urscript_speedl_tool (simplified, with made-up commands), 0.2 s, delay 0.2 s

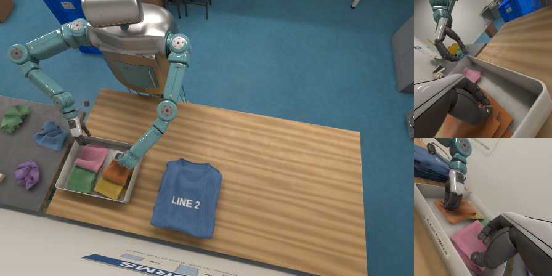R -639 1090 431, 12 98 -13, 14 -15 -98, 29, tips 15 25 124, 21 69 125, 4 69 125. L -455 1165 331, -2 100 -1, 92 1 -39, 4, tips 17 -39 123, 21 -57 125, 4 -59 125. Base. Camera 1982, -1 93 37, 100 1 0

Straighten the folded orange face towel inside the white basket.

right: speedl(in_tool([0.000, 0.000, 0.000, 0.00, 0.00, 0.00]), a=5)
right: rq_move(177)
right: set_thumb([0.000, 0.000, 0.000])
right: set_index([0.000, 0.000, 0.000])
right: set_middle([0.000, 0.000, 0.000])
left: speedl(in_tool([0.000, 0.000, 0.000, 0.00, 0.00, 0.00]), a=5)
left: rq_move(204)
left: set_thumb([-0.006, 0.037, 0.009])
left: set_index([-0.001, -0.022, 0.005])
left: set_middle([0.000, -0.016, 0.000])
set_base([0.000, 0.000, 0.00])
